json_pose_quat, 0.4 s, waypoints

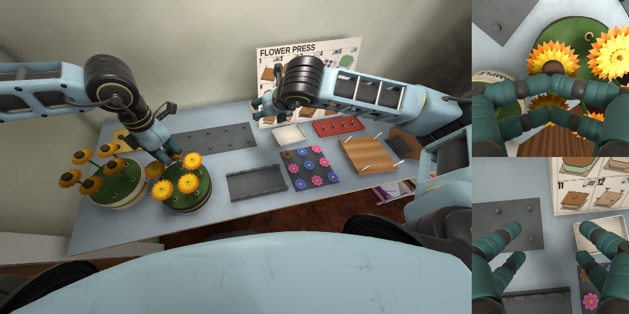R 487 -171 183, 55 -1 -84, -2 -100 0, 58, tips 19 -37 131, 19 37 131, -19 37 131, -19 -37 131. L 376 154 169, 0 0 -100, -67 -74 0, 0, tips 19 5 108, 19 -6 108, -19 -6 108, -19 6 109. Base. Camera 120 -10 550, 50 -7 -86, -14 -99 0
{"right": {"position": [0.487, -0.171, 0.183], "rotation": [0.002, 0.958, -0.008, 0.286], "gripper": 0.058, "thumb": [0.019, -0.037, 0.131], "index": [0.019, 0.037, 0.131], "middle": [-0.019, 0.037, 0.131], "ring": [-0.019, -0.037, 0.131]}, "left": {"position": [0.376, 0.154, 0.169], "rotation": [0.001, -0.933, 0.359, 0.000], "gripper": 0.000, "thumb": [0.019, 0.005, 0.108], "index": [0.019, -0.006, 0.108], "middle": [-0.019, -0.006, 0.108], "ring": [-0.019, 0.006, 0.109]}, "base": [0.000, 0.000, 0.000]}

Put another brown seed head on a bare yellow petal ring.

{"right": {"position": [0.487, -0.171, 0.182], "thumb": [0.019, -0.037, 0.132], "index": [0.019, 0.037, 0.132], "middle": [-0.019, 0.037, 0.132], "ring": [-0.019, -0.037, 0.132]}, "left": {"position": [0.384, 0.160, 0.173], "rotation": [0.001, -0.942, 0.337, 0.001], "thumb": [0.019, 0.012, 0.108], "index": [0.019, -0.011, 0.108], "middle": [-0.019, -0.011, 0.107], "ring": [-0.019, 0.011, 0.108]}}
